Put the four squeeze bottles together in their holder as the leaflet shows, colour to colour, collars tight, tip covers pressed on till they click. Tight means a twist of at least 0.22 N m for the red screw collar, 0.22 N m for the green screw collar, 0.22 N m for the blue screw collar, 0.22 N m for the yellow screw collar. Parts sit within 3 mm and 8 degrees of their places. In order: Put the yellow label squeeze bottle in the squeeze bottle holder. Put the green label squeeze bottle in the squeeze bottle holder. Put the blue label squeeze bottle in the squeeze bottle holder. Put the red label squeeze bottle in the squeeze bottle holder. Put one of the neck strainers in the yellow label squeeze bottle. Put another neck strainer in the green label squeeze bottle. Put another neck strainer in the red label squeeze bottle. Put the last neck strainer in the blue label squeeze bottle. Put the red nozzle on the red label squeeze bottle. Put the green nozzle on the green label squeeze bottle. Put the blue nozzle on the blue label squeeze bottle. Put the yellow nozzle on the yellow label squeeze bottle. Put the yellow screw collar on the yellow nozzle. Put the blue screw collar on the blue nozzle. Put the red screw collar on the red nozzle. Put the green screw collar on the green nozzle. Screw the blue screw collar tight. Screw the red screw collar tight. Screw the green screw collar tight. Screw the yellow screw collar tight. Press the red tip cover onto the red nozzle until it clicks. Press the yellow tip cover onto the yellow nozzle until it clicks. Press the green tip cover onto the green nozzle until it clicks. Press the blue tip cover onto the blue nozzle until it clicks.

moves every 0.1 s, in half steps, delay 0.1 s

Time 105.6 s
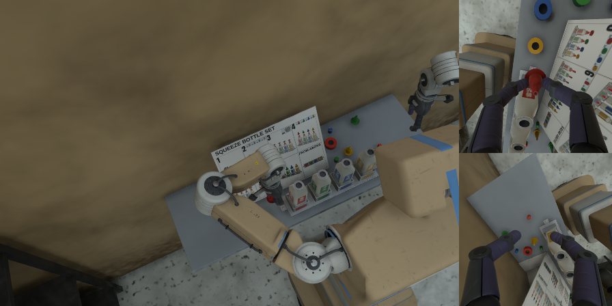C563 R618807424500600500488500401045t500469646i500531647e668719414 L497826369499600500438499578017t500517646i500483647e460734340

L587466536e574456553
L576482529
L552500521
L531512513
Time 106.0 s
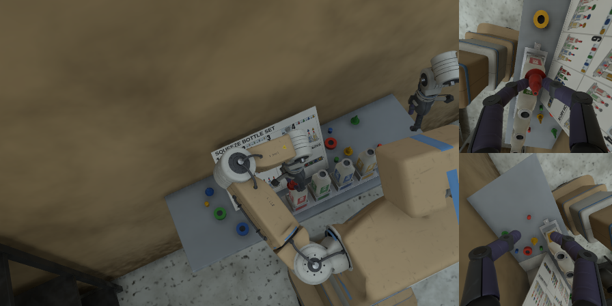C563 R619807424500600500488500401045t500469646i500531647e668719414 L517818377499600500438500579017t500517646i500483647e477726353

L514512503
hold
L500504498
hold
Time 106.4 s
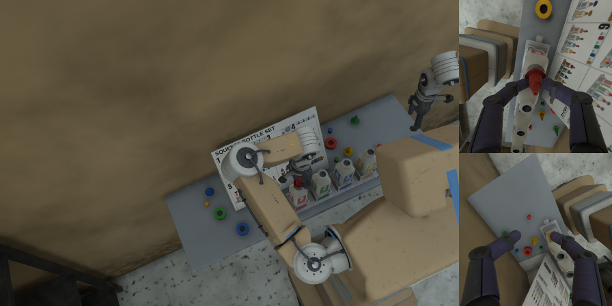C563 R619807424500600500488500401045t500469646i500531647e668719414 L519820378500600500438500579017t500517646i500483647e478727354

hold
L500508498
L500518498
L500526498
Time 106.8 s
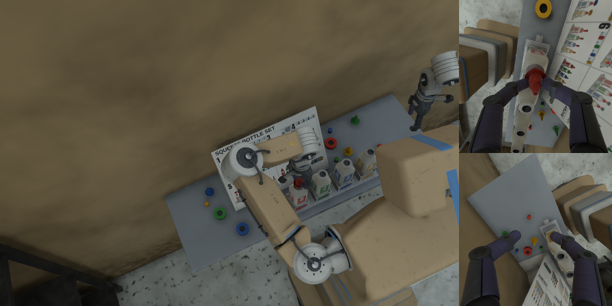C563 R619807424500600500488500401045t500469646i500531647e668719414 L519820378500600500438500579017t500517646i500483647e478728354

L500528496
L500522498
L500516498t500496499i500506498
Lt500499500i500502500
